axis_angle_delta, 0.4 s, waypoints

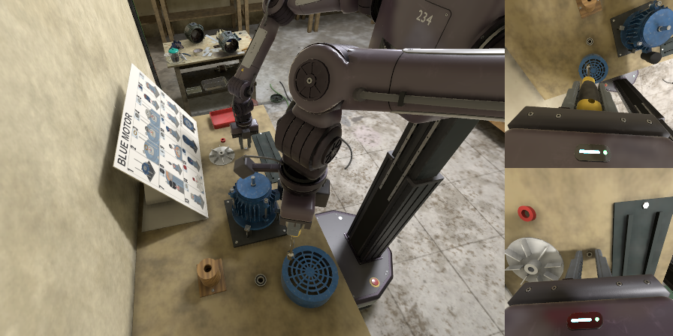R 426 -353 22, 0 0 -100, -100 0 0, 22. L 447 245 387, -1 -1 -100, -42 -91 1, 33. Base. Camera 570 475 821, -13 -65 -75, -97 23 -3

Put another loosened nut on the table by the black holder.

right position: 3.3 10.2 9.6; rotation: 0.01 -0.01 1.00 17.7
left position: 0.0 0.1 0.0; rotation: -1.00 -0.01 0.06 0.1; gripper: 0.0
base: 0.0 0.0 0.0
